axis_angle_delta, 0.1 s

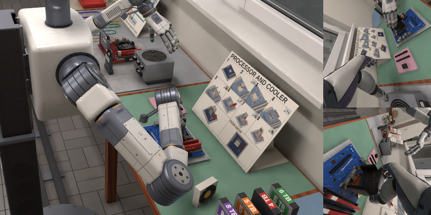R 445 -70 123, 57 2 -82, 3 100 4, 75, tips 10 5 124, 20 94 125, 5 95 125, -14 87 121, -27 88 109. L 517 270 244, 32 12 -94, -34 94 0, 96, tips 15 12 123, 21 -106 124, 4 -107 125, -12 -107 122, -27 -103 103. Camera -166 -1168 1008, 37 74 -56, 92 -39 8

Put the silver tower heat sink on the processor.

right position: 0.1 -0.2 -1.6; rotation: -0.60 0.80 -0.06 0.7; gripper: 6.0; thumb: 0.4 3.5 -0.5; index: 0.0 -2.2 0.0; middle: 0.0 -1.2 0.0; ring: 0.2 0.0 0.0; little: -0.1 0.2 0.0
left position: 0.1 0.0 -0.1; rotation: 0.02 1.00 0.08 0.1; thumb: 0.0 0.1 0.0; index: 0.0 0.0 0.0; middle: 0.0 0.0 0.0; ring: 0.0 0.0 0.0; little: -0.1 -0.2 -0.1
